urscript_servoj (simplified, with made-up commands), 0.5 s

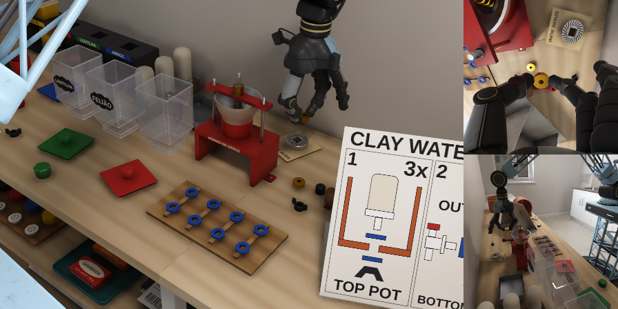R joints -7 46 -11 81 9 54 3, 836 8 167, -2 0 -100, 99 -15 -2, 23, tips 0 -23 175, 30 94 177, 0 22 177, -30 98 175. Torso joints 493. Camera 22 -457 728, 62 51 -59, 64 -76 2
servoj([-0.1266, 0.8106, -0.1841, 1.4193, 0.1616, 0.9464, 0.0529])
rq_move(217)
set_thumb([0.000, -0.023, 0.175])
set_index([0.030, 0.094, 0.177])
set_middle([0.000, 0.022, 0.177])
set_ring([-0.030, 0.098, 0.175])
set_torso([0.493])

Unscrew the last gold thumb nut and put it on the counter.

servoj([-0.0946, 1.0013, -0.1497, 1.3358, 0.1647, 0.8200, 0.0051])
rq_move(242)
set_thumb([0.000, -0.010, 0.171])
set_middle([0.000, 0.004, 0.170])
set_ring([-0.030, 0.099, 0.175])
